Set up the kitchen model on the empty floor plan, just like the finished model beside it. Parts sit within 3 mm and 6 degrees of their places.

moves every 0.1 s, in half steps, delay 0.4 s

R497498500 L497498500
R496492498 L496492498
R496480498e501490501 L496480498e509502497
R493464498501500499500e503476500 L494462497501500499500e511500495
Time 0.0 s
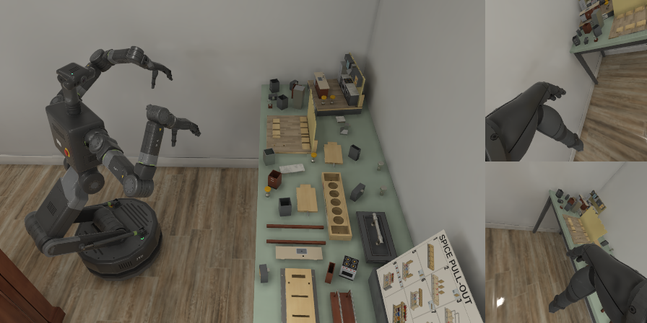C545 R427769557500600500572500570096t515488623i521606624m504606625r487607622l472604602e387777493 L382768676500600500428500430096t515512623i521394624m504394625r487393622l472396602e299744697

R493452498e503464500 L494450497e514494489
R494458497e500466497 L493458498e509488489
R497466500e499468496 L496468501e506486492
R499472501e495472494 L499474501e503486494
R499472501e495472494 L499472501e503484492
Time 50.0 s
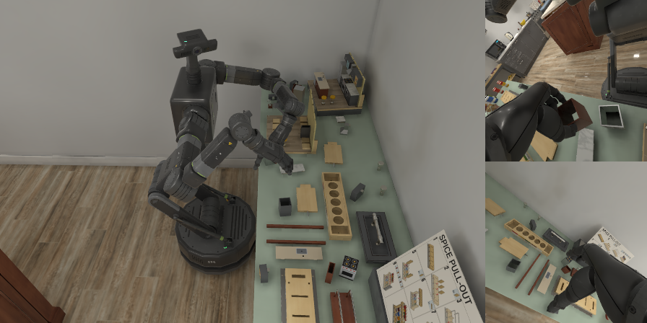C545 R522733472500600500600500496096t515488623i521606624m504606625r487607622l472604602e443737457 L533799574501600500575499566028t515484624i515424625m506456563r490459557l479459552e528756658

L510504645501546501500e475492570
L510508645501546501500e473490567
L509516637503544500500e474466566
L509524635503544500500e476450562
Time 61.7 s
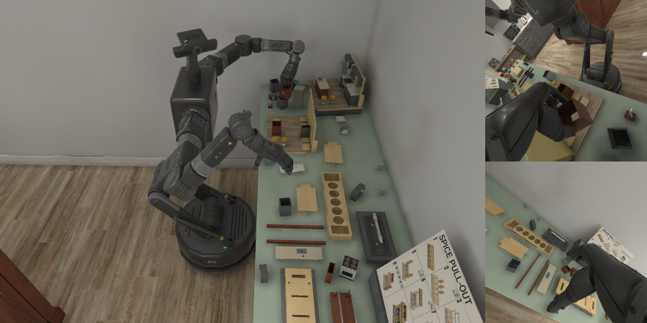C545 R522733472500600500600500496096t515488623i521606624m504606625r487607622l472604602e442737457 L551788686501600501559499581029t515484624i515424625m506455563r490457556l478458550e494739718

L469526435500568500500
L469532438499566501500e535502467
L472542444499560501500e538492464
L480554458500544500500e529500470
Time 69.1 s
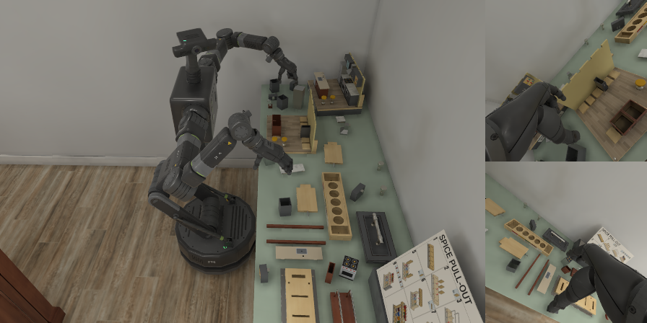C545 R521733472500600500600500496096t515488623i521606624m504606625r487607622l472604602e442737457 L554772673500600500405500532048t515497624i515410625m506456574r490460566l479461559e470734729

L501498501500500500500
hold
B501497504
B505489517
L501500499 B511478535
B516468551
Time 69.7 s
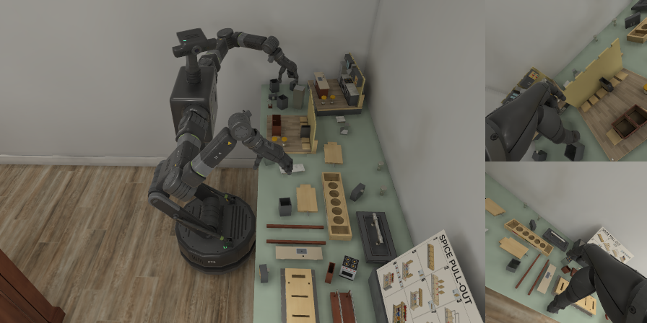C545 R521733472500600500600500496096t515488623i521606624m504606625r487607622l472604602e442737457 L554770674500600500402500520048t515497624i515410625m506456574r490460566l479461559e471733729

B520461561
B522457568
B522459567
B519463560
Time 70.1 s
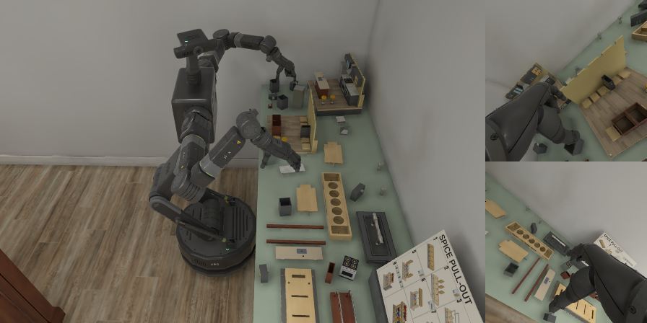C545 R531732473501600500600499503096t515488623i521606624m504606625r487607622l472604602e451737453 L551770676500600499401500514048t515497624i515410625m506456574r490460566l479461559e466733726

B515470548
B510480532
B504492514
hold
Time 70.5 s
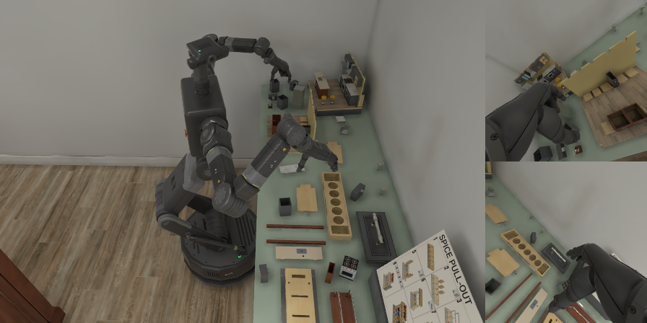C545 R563733473500600501598500522096t515488623i521606624m504606625r487607622l472604602e486736440 L543770676500600500400500495048t515497624i515410625m506456574r490460566l479461559e450733711

hold
hold
hold
hold
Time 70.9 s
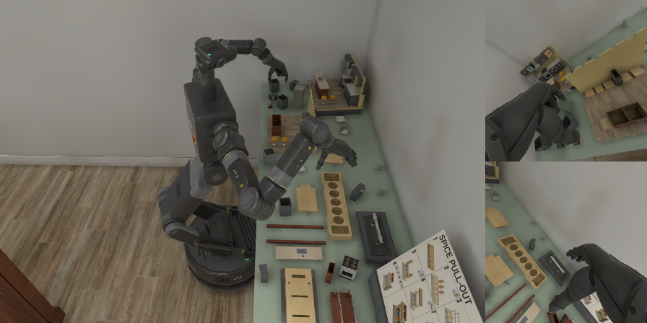C545 R576733476500600500595500530096t515488623i521606624m504606625r487607622l472604602e506736436 L540770677500600500401500487048t515497624i515410625m506456574r490460566l479461559e442734702

hold
hold
hold
hold
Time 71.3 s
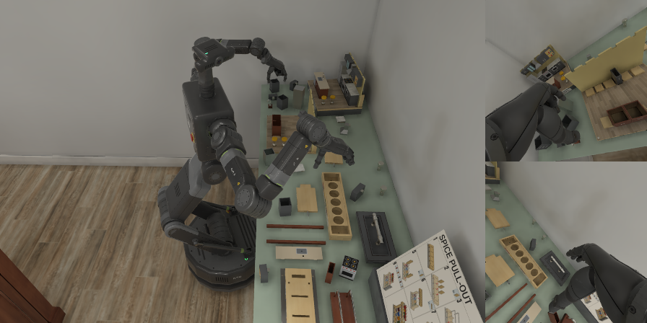C545 R574733477500600500596500530096t515488623i521606624m504606625r487607622l472604602e505737436 L539770678500600500401500487048t515497624i515410625m506456574r490460566l479461559e442733702

hold
Ri501500500r500492501l500499501
Ri502500500m501500500r500462496l502480507
Rm502500500r502438471l505448498
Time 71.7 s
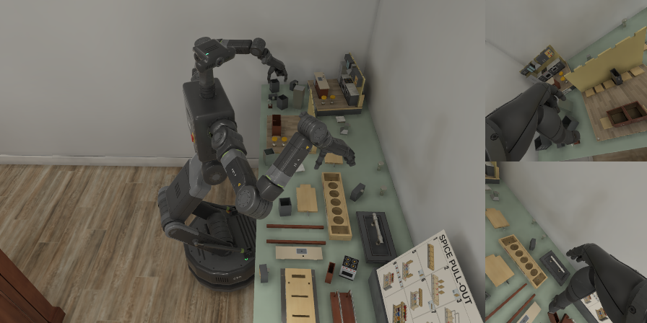C545 R575733477500600500596500530096t515488623i521606624m504606625r487607622l472604602e505737436 L539770678500600500401500487048t515497624i515410625m506456574r490460566l479461559e442733702

Ri502500500m502500500r502448450l507438471
Rr503476452l505461452
Rl502488464
Rl500501484
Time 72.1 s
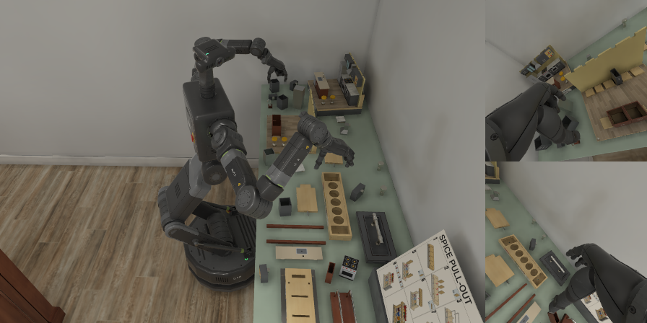C545 R575733477500600500596500530096t515488623i523605624m505606625r487579621l473590608e505737436 L539770678500600500401500487048t515497624i515410625m506456574r490460566l479461559e442733702

Rr500500498
R498504504500494500500t500505501i500491501m500494500l500501497
R494512508500482500500t500511501i500486501m500489500
R488524511500466500500t500511501i500487500m500488500
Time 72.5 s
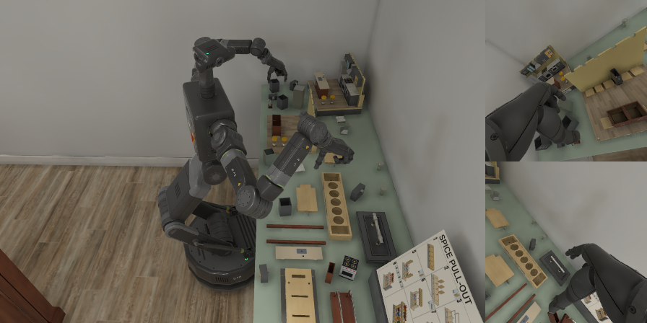C545 R575733477500600500596500530096t515488623i524605624m506606625r490540567l479538563e505737436 L539770678500600500401500487048t515497624i515410625m506456574r490460566l479461559e442733702

R483534516501450499500t500513500i500489500m500488500
R478544521501438499500t500512500i500488500m500488500
R477550522501432499500t500512500i500488500m500488500
R477554522501430499500t500512500i500488500m500488500
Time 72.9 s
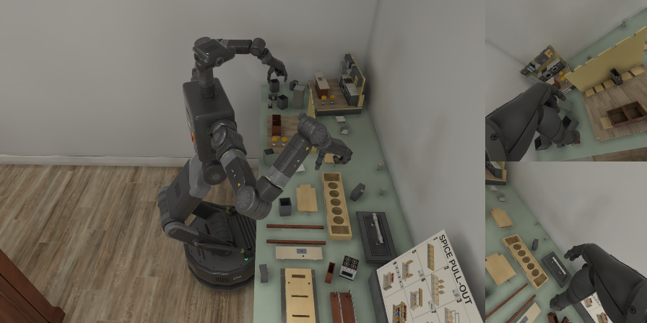C545 R574734478500600500593500537085t515496624i524593626m506598625r490540567l478539560e505737436 L539770678500600500401500487048t515497624i515410625m506456574r490460566l479461559e442733702

R478556523503430497500t500511500i500488500m500488500
R477558525503432497500t500510500i500488500m500488500
R477562525503432500500t500509500i500495500m500488500
R475564523503430500500t500510500i500494500m500495500
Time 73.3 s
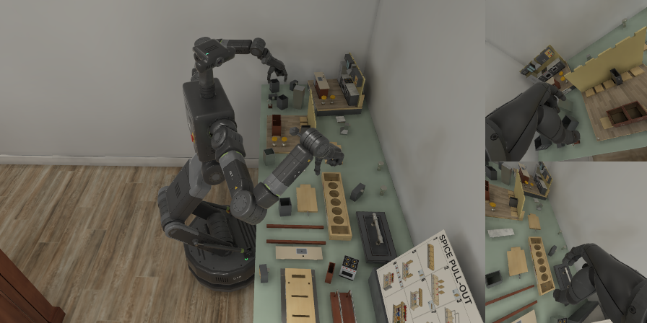C545 R570742481501600501574499568059t515509624i524580625m506585625r490540567l478539560e501742435 L539770678500600500401500487048t515497624i515410625m506456574r490460566l479461559e442733702

R478564523503430500500t500509500m500495500
R478564523501430499500t500504499i499495499m500496499r500500499
R478564523503430500500t502517494i498490497m500488496r500500497l501500498
R477564525503430500500t500501500i500499500m500499500r500500499l501500500
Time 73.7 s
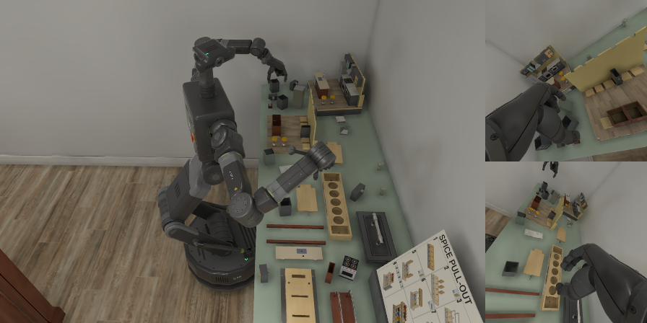C545 R565756486501600503529497596029t515523624i524567626m506567626r490540567l478539560e499745434 L539770678500600500401500487048t515497624i515410625m506456574r490460566l479461559e442733702

R477566525501430501500t501511497i500496499m500496499r500500499l500500499
R477564525501430501500t499493503i501505502m500505502r500500501l500500501
R478564523501430501500m500503501r500500501
R478564523503432500500
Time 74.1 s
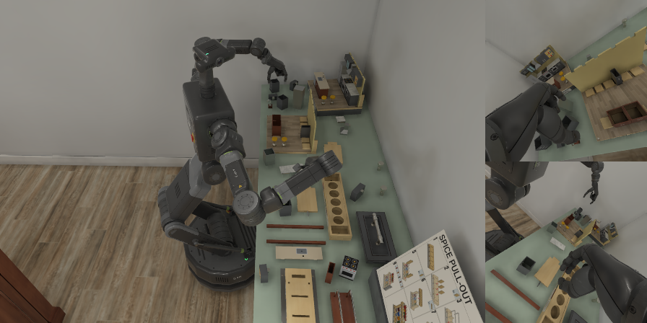C545 R560769491499600505481495598007t516537622i523558624m506559623r490540565l479539559e502743435 L539770678500600500401500487048t515497624i515410625m506456574r490460566l479461559e442733702

R478566523503432500500
R477568525501430501500e565444537
R477572525501430501500e572434547
R478572523501432501500e578434559
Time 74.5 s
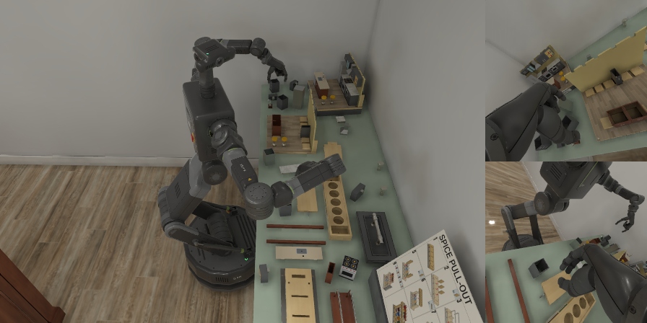C545 R555782495495600505438494578016t515532624i524562626m506563625r490540566l479539559e509737437 L539770678500600500401500487048t515497624i515410625m506456574r490460566l479461559e442733702

R477576522500434503500e580454567
R478568521500440503500e580460576
R481560518501448501500e566478567
R487546512501460501500e548494551
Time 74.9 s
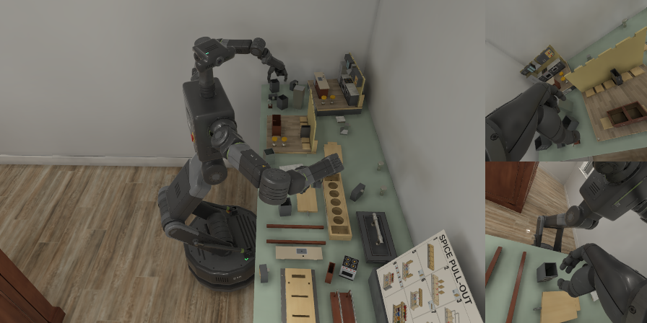C545 R551794499493600503412492546018t515530625i524563626m506563625r490540566l479539559e522727444 L540770678500600500401500487048t515497624i515410625m506456574r490460566l479461559e442733702

R490532510501472501500e534498539
R494520505500482500500e523492530
R497508503e512490519
R499502501e507490513
